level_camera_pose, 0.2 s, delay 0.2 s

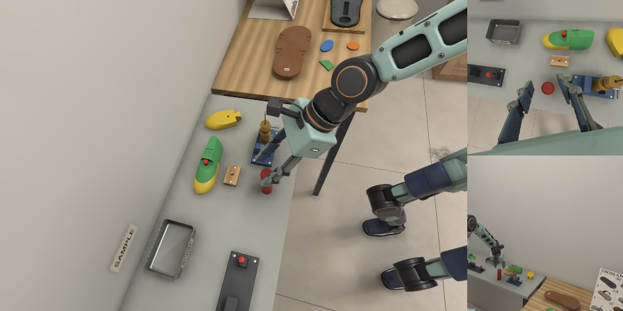R 17 544 283, -51 86 -7, -12 0 99, 54. Camera 1472, -9 86 51, 99 11 0
R504636321449586493488500599054

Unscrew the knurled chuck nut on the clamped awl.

R504618334468595497508505600041
